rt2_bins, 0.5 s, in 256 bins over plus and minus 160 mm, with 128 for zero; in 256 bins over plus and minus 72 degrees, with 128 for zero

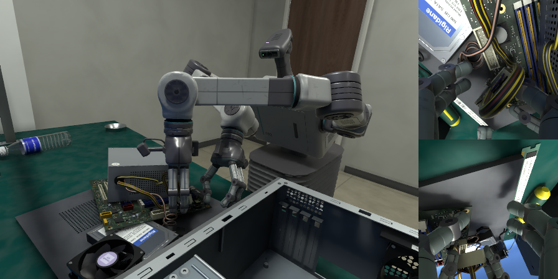R 754 183 42, 55 30 -78, -12 95 28, 45, tips 0 -31 145, 12 30 147, -12 30 146. L 847 151 63, 6 9 -99, -55 -83 -11, 42, tips 0 31 146, 12 -27 147, -12 -29 147. Camera 1114 528 355, -65 -70 -31, -74 67 5

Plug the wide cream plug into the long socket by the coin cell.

0 128 128 128 128 128 128 160 128 128 128 128 128 128 128 128 128 116 132 129 140 129 97 175 128 125 128 128 128 128 128 128 128
